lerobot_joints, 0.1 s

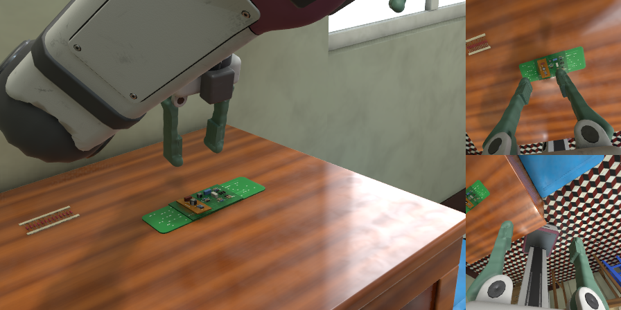R joints 89 -9 33 -164 113 -147, 510 87 253, 0 0 -100, 0 -100 0, 100. L joints 19 52 96 -138 102 -129, 440 395 97, 19 18 -96, 69 -72 0, 45. Torso joints 598. Camera -145 268 337, 91 12 -39, 11 -99 -6
{"right_j1.pos": 88.7, "right_j2.pos": -8.9, "right_j3.pos": 32.7, "right_j4.pos": -163.8, "right_j5.pos": 113.0, "right_j6.pos": -146.5, "right_grip.pos": 100, "left_j1.pos": 19.3, "left_j2.pos": 51.9, "left_j3.pos": 95.6, "left_j4.pos": -138.2, "left_j5.pos": 102.3, "left_j6.pos": -129.4, "left_grip.pos": 45, "t1.pos": 598.1}

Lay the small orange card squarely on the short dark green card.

{"right_j1.pos": 88.7, "right_j2.pos": -8.9, "right_j3.pos": 32.7, "right_j4.pos": -163.9, "right_j5.pos": 113.0, "right_j6.pos": -146.5, "right_grip.pos": 100, "left_j1.pos": 19.8, "left_j2.pos": 52.3, "left_j3.pos": 95.9, "left_j4.pos": -137.6, "left_j5.pos": 103.0, "left_j6.pos": -129.1, "left_grip.pos": 45, "t1.pos": 598.0}
